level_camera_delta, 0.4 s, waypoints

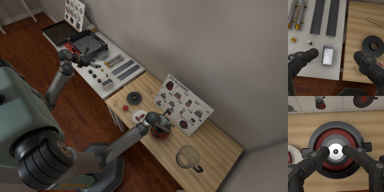R 130 928 392, 36 87 32, 67 -1 -74, 17, tips 0 -18 144, 23 78 145, 0 16 146, -23 78 145. L -344 757 758, 46 74 49, 72 1 -69, 53, tips 0 37 145, 23 -100 131, 0 -34 146, -23 -98 133. Base. Camera 1131, 0 84 54, 100 0 0

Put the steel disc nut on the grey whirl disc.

R500502500501500499485t500520492i500500500m500471485r500500500 L500500500500500500501t500500500i500497497m500500500r500495495 B500500500
